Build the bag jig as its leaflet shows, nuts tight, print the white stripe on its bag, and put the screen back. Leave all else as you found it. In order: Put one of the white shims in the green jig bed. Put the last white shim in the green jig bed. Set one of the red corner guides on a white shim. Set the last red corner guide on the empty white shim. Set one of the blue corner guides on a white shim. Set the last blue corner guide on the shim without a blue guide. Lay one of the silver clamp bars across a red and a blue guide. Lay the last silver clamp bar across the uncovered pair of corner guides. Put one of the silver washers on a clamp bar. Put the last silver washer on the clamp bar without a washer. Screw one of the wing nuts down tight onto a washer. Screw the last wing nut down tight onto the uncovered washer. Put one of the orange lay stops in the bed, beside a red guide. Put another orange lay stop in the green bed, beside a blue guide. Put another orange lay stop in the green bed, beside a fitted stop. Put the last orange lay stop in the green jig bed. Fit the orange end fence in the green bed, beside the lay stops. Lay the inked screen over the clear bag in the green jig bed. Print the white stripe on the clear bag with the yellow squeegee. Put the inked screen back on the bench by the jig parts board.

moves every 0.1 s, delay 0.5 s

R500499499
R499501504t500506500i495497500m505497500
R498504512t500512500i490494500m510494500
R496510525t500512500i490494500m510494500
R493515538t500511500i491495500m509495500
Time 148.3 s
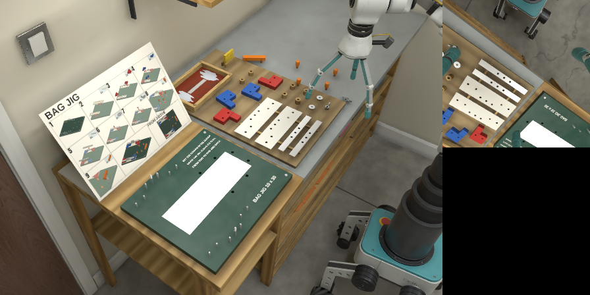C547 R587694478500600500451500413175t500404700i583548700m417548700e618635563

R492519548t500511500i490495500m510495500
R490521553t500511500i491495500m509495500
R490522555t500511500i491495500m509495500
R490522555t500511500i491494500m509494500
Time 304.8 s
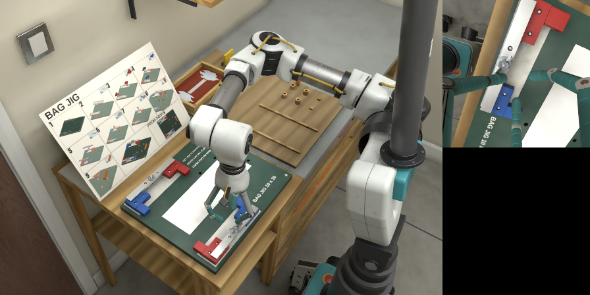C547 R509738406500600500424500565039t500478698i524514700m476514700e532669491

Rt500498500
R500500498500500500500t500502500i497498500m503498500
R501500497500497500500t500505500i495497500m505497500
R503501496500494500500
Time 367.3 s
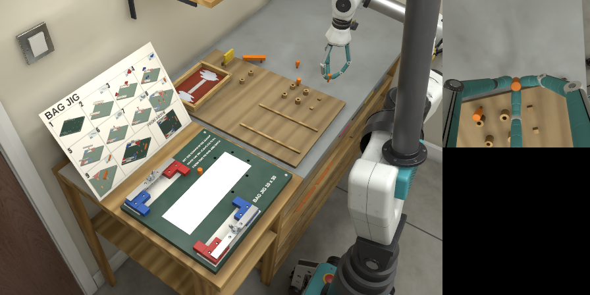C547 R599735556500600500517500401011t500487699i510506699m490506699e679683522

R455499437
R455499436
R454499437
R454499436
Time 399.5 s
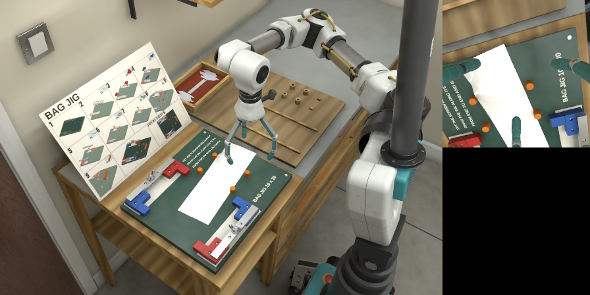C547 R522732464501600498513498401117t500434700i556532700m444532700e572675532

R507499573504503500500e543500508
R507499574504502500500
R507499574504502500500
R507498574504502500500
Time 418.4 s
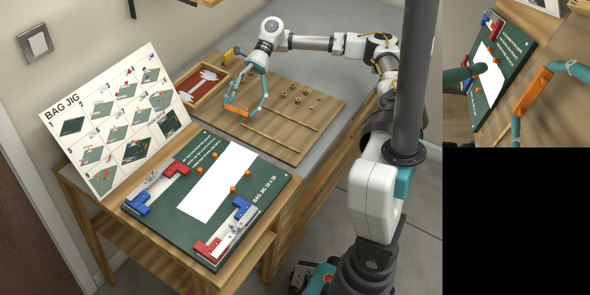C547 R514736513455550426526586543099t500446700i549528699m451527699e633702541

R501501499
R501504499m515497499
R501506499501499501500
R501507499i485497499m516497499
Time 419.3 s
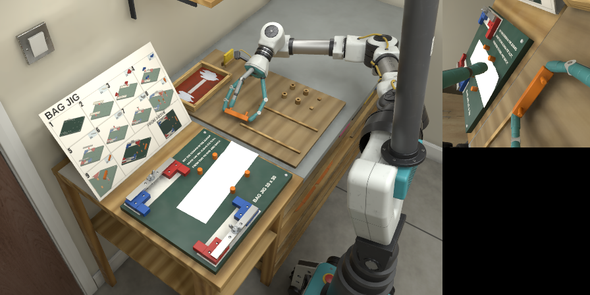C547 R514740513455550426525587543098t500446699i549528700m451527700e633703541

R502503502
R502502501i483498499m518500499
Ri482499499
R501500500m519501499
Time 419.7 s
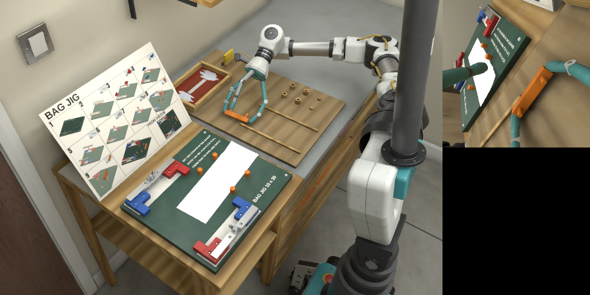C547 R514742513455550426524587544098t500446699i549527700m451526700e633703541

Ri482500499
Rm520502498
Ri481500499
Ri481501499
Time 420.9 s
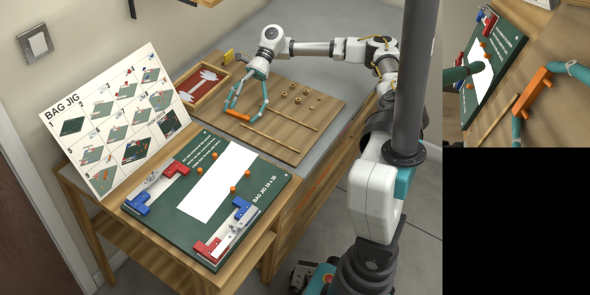C547 R515742514455550426525587543104t500439700i549529700m451529699e633704541

Ri501506500m498509500
Ri503506500m497510500
Ri504506500m495510500
Ri505506500m494510500
Ri506506500m492510500
Ri507506500m491511500
Ri508506499m489511499
Ri508505499m488511499
R501503498i509505499m487512498
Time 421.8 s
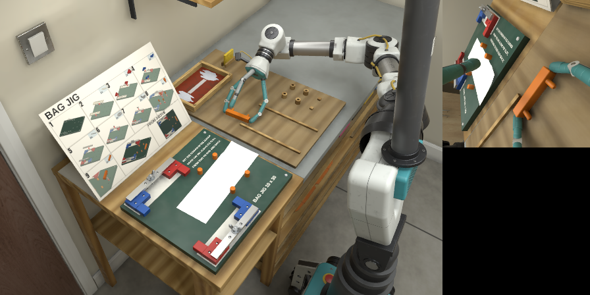C547 R515742514455550426524587543111t500434700i552533700m450531700e633704541

Rm485512498
Ri507505499m484513498
Rm484513498
Ri506505499m484513497
Rm484513497
R501502498m485513497
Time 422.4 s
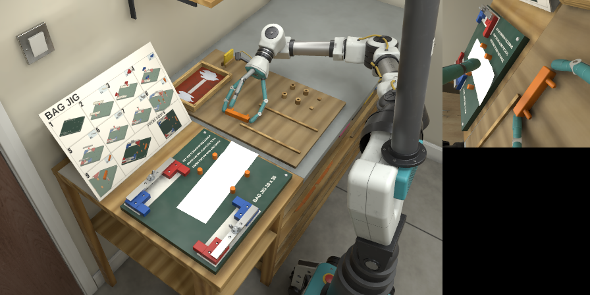C547 R515742514455550426524587543114t500434700i556533700m450531700e633704541

R501496498m486513497
R502489498i504504499
R502483498m489512498
R502480498i497498500m495508499
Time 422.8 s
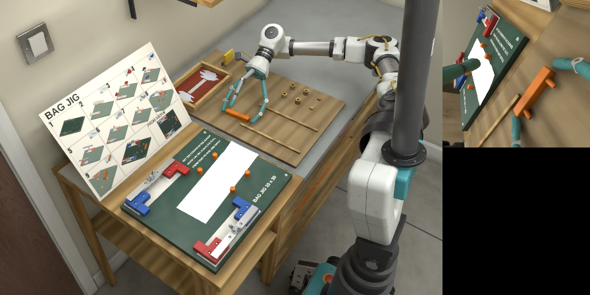C547 R514741514455550426525587543120t500434700i558534699m443532700e633704541

R500484498i495496501m505497501
Rm511490502
Rm511490502
Ri499499500m507493501
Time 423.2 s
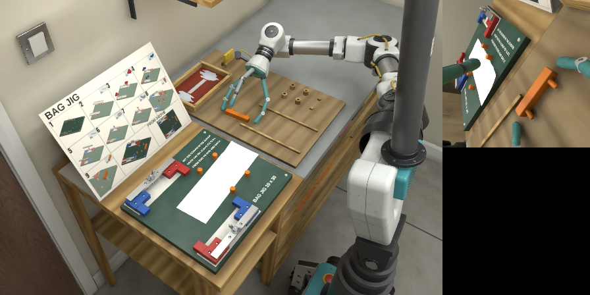C547 R515739514455550426525586544134t500434700i562538699m431543697e633703541

hold
R500499498t500503500i498498500m502498500
R499499492502500499500t500508500i493496500m506496500
R497498484505500497500t500512500i489494500m511494500
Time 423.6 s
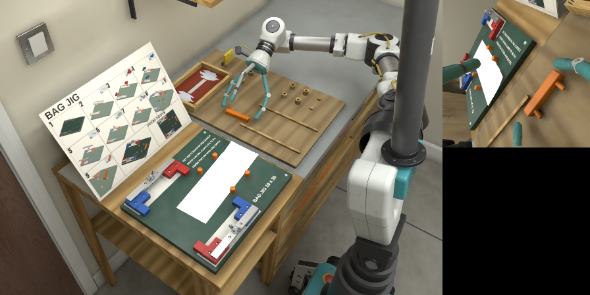C547 R515735514455550426525586544124t500434700i558534699m438538699e633702541

R493496472509500494500t500512500i489494500m511494500
R490495461513500492500t500512500i489494500m511494500
R487496451516501490500t500512500i490494500m511494500
R486496445518501488500t500512500i490494500m510494500
R485495441519501488500t500512500i490494500m510494500e458485505
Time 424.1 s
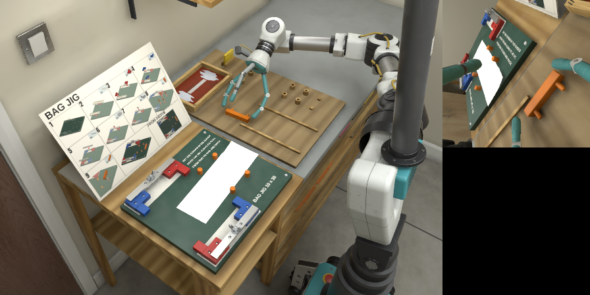C547 R514736513456551426525586544109t500440700i553531699m446531699e633701541

R484495440520500488500t500505500i491494500m509494500e447482504
R484496440520501488500t500505500i496497500m504497500
R485496439520501487500t500503500i497498500m504498500
R484496439520501487500t500506499i495497499m504498499
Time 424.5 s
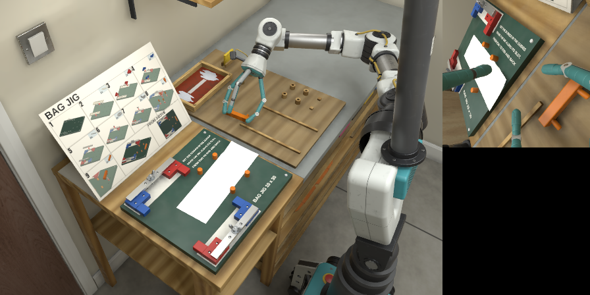C547 R511736501461566436533575557077t500456700i539523699m461523699e627699542

R484496439520501487500t500501500i498499500m502499500
R484497439520501488500
R484497440519501488500e414467463
R484498440519501488500
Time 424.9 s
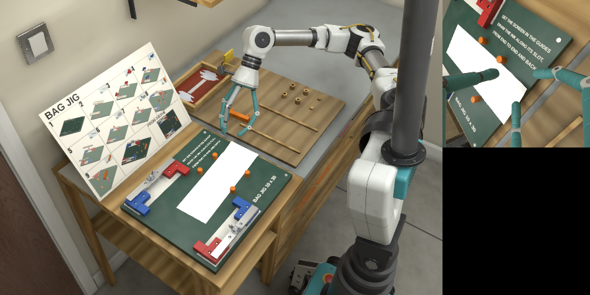C547 R507736481472584453543555572056t500466700i530517699m470517699e606692543

R485499442519501488500
R488507451516501491500
R491515463512501493500
R496520479507500497500
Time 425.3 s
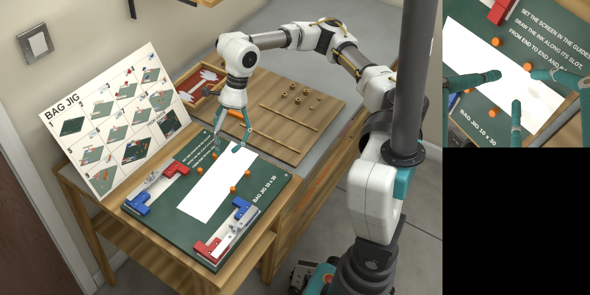C547 R502736462485596475550529581051t500468700i527516699m472516699e575682534

R499519491503500499500
R500512498
R501505499
hold
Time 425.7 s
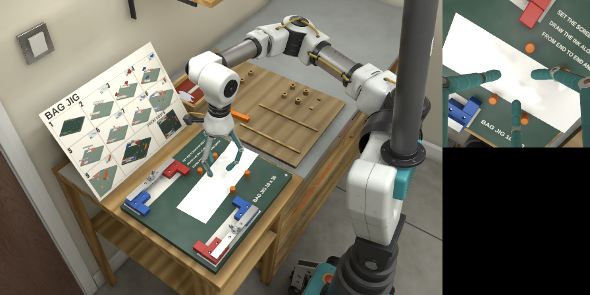C547 R498736447497600494553507584051t500468700i528516699m472516699e555674520

hold
hold
R500501499
R500504499
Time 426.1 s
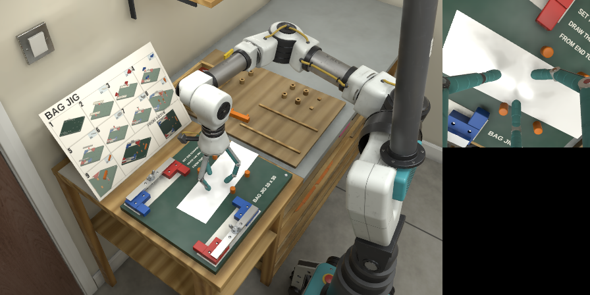C547 R497743442500600500554500584051t500468700i528516699m472516699e548675514

R500506499
R500506499
R500506498
R500505498
R501504498
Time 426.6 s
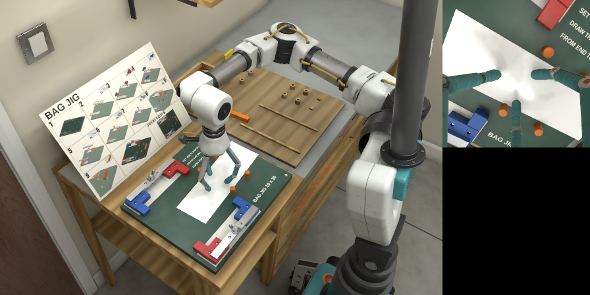C547 R497743442500600500554500584051t500468700i528516699m472516699e548675514

R500501498
R498501496500501499500
R495501494
R493501491500502500500
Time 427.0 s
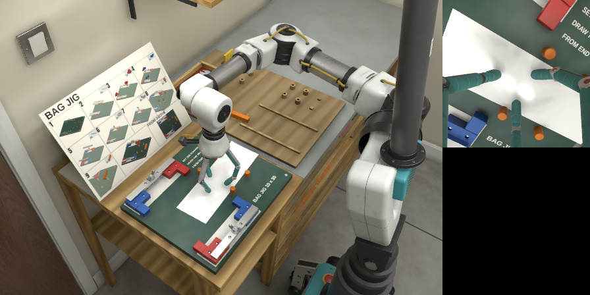C547 R497746442500600500554500584051t500468700i528516699m472516699e548677514

R492501490
R492501489500502500500i501500500
R492501489i502500501
R492501489500502500500
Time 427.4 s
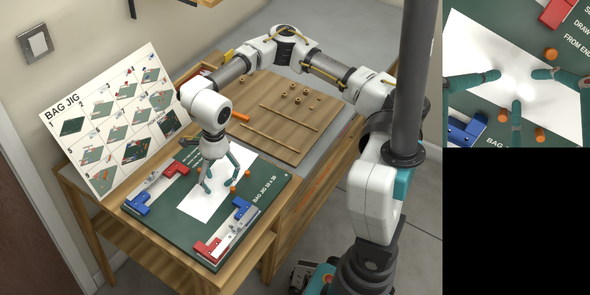C547 R496746442500600500554500584051t500468700i527516699m472516699e547677513

R492501489500502500500t500499500
R492501490500502500500
R492501489500502500500
R492501490500502500500
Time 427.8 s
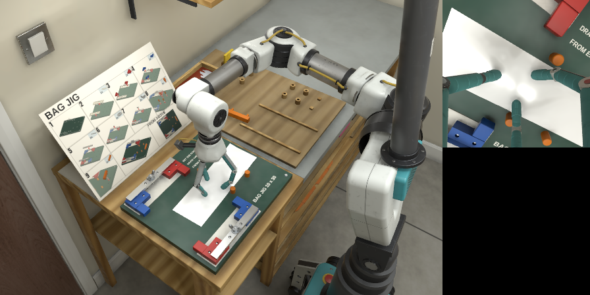C547 R494747439500600500556500583051t500468699i527516699m472516699e545677510

R492501490500502500500
hold
hold
hold
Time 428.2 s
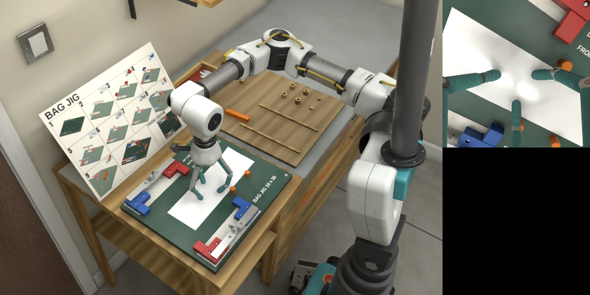C547 R491746436500600500558500581052t500468699i528517699m472516699e542677507

Ri502499501
hold
R500501498m500499501
R499501498
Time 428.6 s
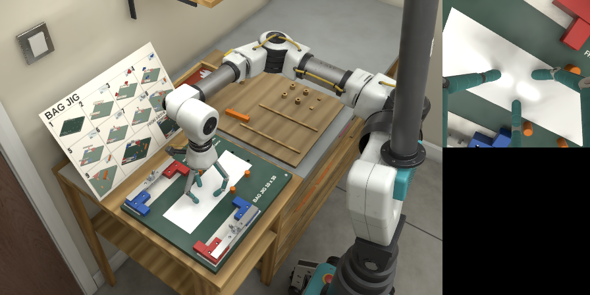C547 R488746433500600500560500580052t500468699i528517699m472516699e540677505

R499501497500499500500
R499501497i502500501m499500500
hold
R500498498
R500494498
R500486498i502500500
R501480498i499500499
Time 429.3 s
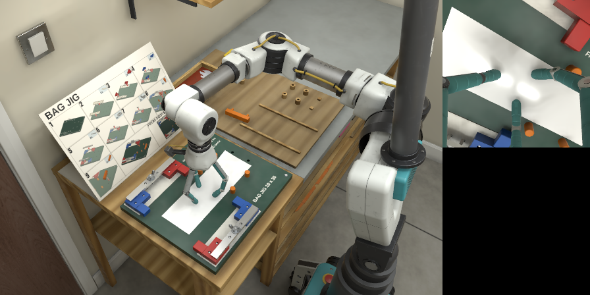C547 R488746433500600500560500580052t500467699i528516700m473516700e540677505

R501482499
hold
Ri499500500
hold
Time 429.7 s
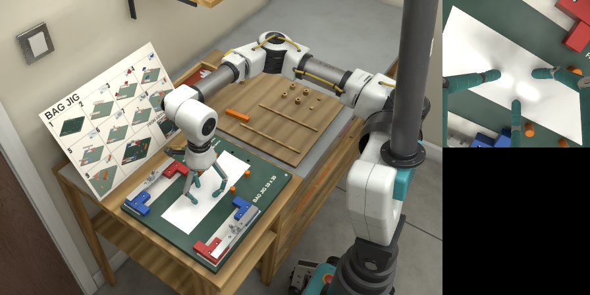C547 R488746433500600500559500581053t500467699i530516700m472516700e540677504

hold
R500491498t500494500i505503500m495503500
R501483500t500489500i510506500m490506500
R503475508t500485500i514508500m486508500
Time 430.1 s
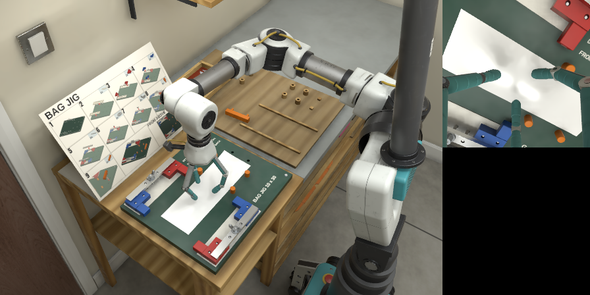C547 R488741433500600500559500581052t500467699i529516700m472516700e540674504

R507474519500499500500t500484500i515509500m485509500
R512480538t500483500i515509500m485509500
R517489554500498500500t500484500i514508500m486508500
R520497565500498500500t500490500
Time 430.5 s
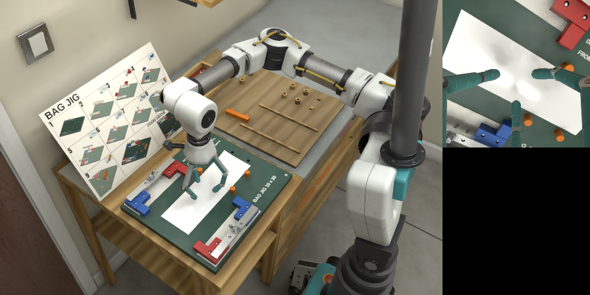C547 R488739433500600500559500581059t500464699i531517700m469518700e540674504

R522500568e547504544
R522499568500498499500
R521499567500498499500
R521499567500498499500
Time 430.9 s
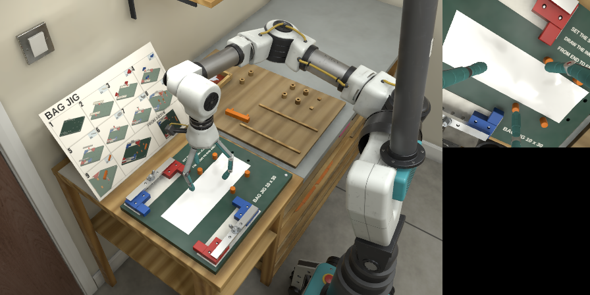C547 R491731443500600500558500581108t500439700i552530700m448530700e547670512

R521500567501498500500
R521499567501498500500
R521499567501498500500
R520500565500498500500e546504518
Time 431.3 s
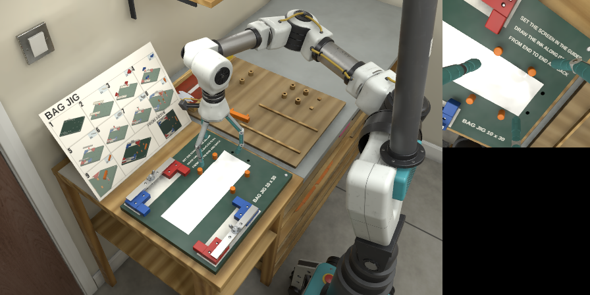C547 R499731467500600499556501583117t500435700i556532700m444532700e564671527

R519503560500498500500
R514509543501498500500
R508515525
R503514508
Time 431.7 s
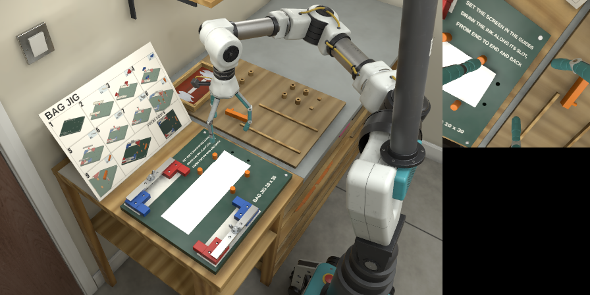C547 R506732491500600499554501584117t500435700i556532700m444532700e581674536

hold
hold
hold
hold
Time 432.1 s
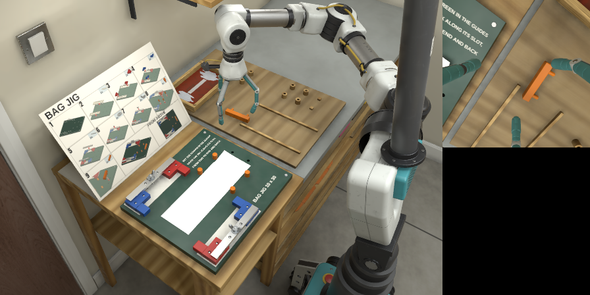C547 R511735508500600499552501585117t500435700i556532700m444532700e593676540

hold
R500505500
R499511500
R500517501
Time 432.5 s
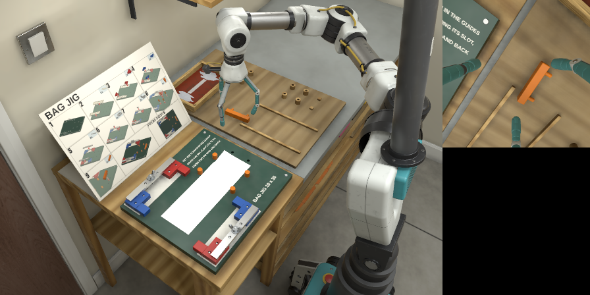C547 R511737509500600500552500585117t500435700i556532700m444532700e593677541

R500518500
R501517499
R500515499
R500512499
R500510499
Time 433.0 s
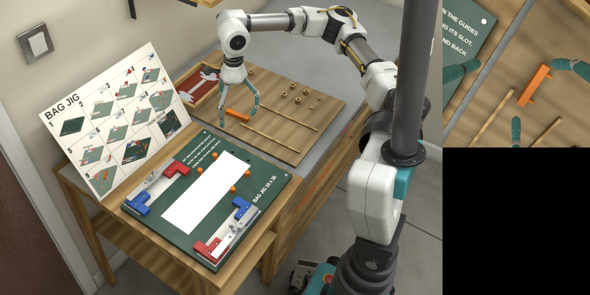C547 R511739509500600500552500585117t500435700i556532700m444532700e593677541

hold
R500502498
hold
hold
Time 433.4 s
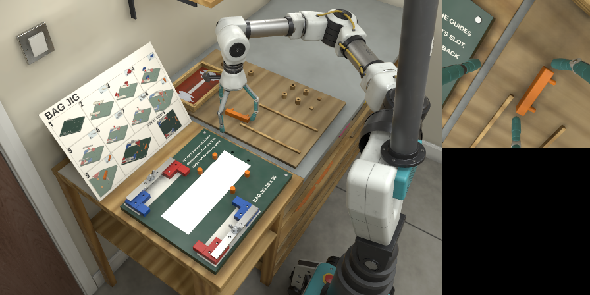C547 R511746510500600500552500585117t500435700i556532700m444532700e594681541

Rt500505500i496498500m504498500
Rt500510500i491495500m509495500
Rt500504500i495497500m505497500
Rt500501500i499500500m501500500
Rt500501500i499500500m501500500
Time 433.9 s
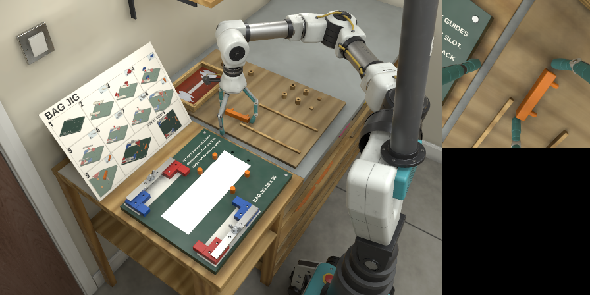C547 R511748509500600500552500585117t500435700i556532700m444532700e594681541

Rt500506500i493497500m507497500
Rt500507500i492495500m508495500
Rt500506500i492495500m508495500
hold
Rt500497500i497501500m503501500
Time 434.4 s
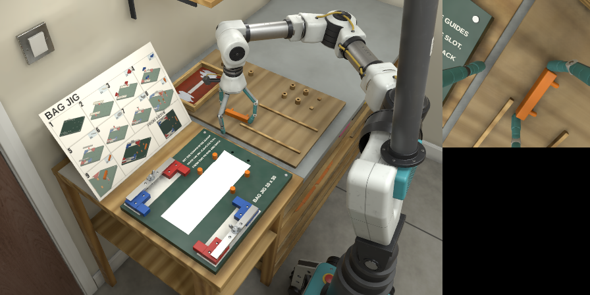C547 R511748509500600500552500585105t500441700i551529700m449529700e594681541

R501494499i497502500m504502500
R501487499i496502500
R500478499i495501499m505501499
R500473499
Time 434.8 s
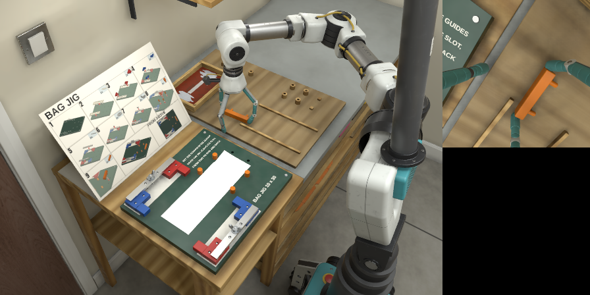C547 R511748509500600500552500585096t500449700i549526700m450526700e594681541

R500470496i494500499m506499499
R501468493500501500500
R502470478i493499500m507499500e493486497
R503478457498503501500e489489496
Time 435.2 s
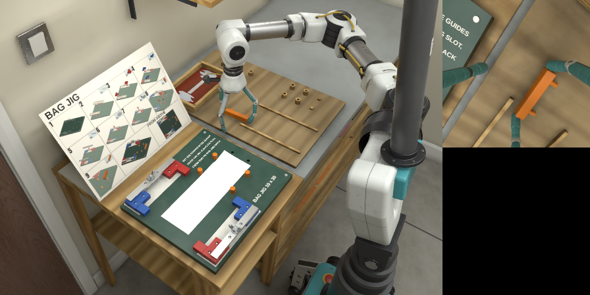C547 R511746510500600500552500585099t500446700i550528700m450528700e594681541

R505487442492503506500i492498500m508498500
R507494439481504513500m508498501
R510496449471503520500i491498501
R511498461465503524500m509498501
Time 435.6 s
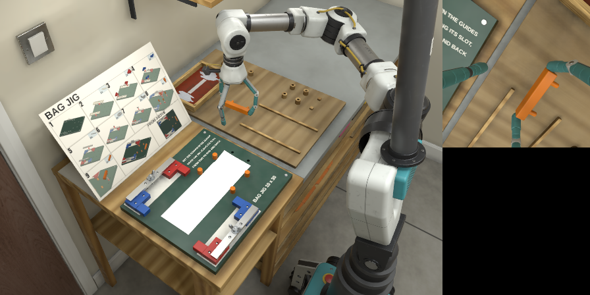C547 R511736508500600500552500585100t500446700i550529699m451528699e593676540

R510499470462502526500i490498500
R507500475461502527500m510498500
R506500477461501527500i490497500
R505501477462502527500i489497500m511497499e574531489
